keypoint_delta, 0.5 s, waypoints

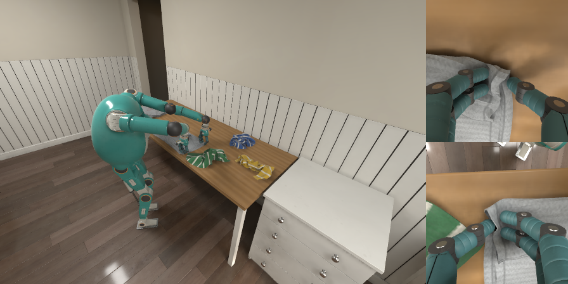R -203 850 1208, -8 99 8, -71 -11 70, 6, tips 0 -11 143, 12 12 144, -12 12 144. L -46 847 1363, -6 100 6, 68 9 -73, 23, tips 0 21 146, 12 -18 147, -12 -18 147. Base. Camera 1666, 2 52 85, 100 -5 0

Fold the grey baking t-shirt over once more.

R500503500507501493493499507t500494502i500504502m500505502 L500504500484498517515502484t500484494i500513496m500512496 B500500500
